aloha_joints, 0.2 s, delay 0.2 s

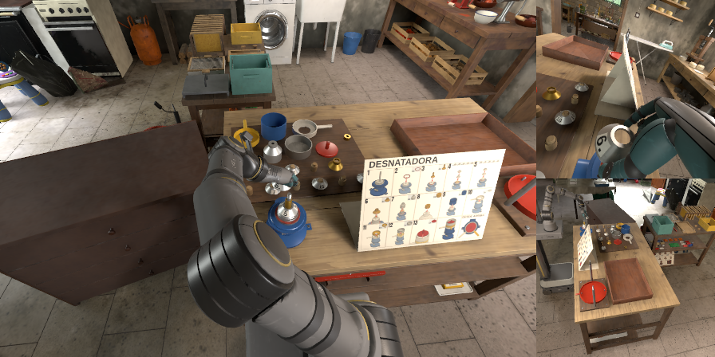R joints -81 39 -65 103 -10 68 143, 459 66 217, 41 -17 -90, -36 -93 1, 38, tips 13 4 104, 13 74 105, 5 37 60. Torso joints 571. Base. Head -6 49. Camera 17 152 741, 66 -7 -75, -10 -99 0
[-1.408, 0.678, -1.142, 1.791, -0.169, 1.185, 2.489, 0.48, 0.013, 0.004, 0.104, 0.013, 0.074, 0.105, 0.005, 0.037, 0.060, 0.571, 0.000, 0.000, 0.000, -0.101, 0.852]

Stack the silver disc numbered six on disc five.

[-1.463, 0.679, -1.169, 1.900, -0.142, 1.196, 2.593, 0.44, 0.012, 0.006, 0.104, 0.013, 0.073, 0.105, 0.005, 0.037, 0.060, 0.571, 0.000, 0.000, 0.000, -0.101, 0.851]
